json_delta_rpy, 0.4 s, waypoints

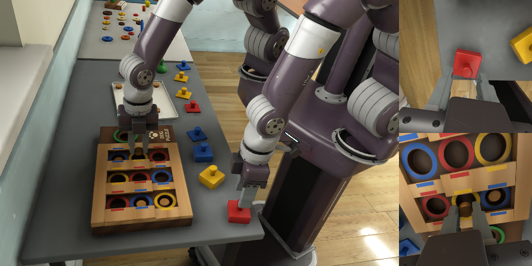R 475 -142 70, -1 0 -100, 95 -32 -1, 23. L 319 119 80, -1 0 -100, -49 -87 0, 40. Base. Camera 701 445 603, -46 -65 -60, -86 50 12

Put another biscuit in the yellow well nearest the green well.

{"right": {"position": {"x": 1.3, "y": 2.5, "z": -20.4}, "rotation": {"roll": 0.0, "pitch": -0.4, "yaw": -0.5}, "grip": 0.20}, "left": {"position": {"x": -0.5, "y": -2.9, "z": -2.7}, "rotation": {"roll": -0.1, "pitch": -0.4, "yaw": -0.8}}, "base": {"forward": -0.1, "left": -0.1, "turn_left": 0.0}}
